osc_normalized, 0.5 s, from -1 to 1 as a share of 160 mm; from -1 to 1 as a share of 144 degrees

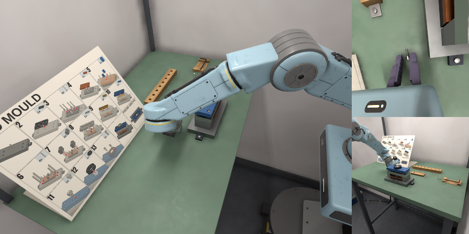R 667 135 16, 3 -57 -82, -100 -5 0, 15. Camera 440 576 570, 33 -62 -71, -91 -41 -6

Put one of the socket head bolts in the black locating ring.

[0.005, 0.000, -0.005, 0.000, 0.000, 0.000, 0.99]
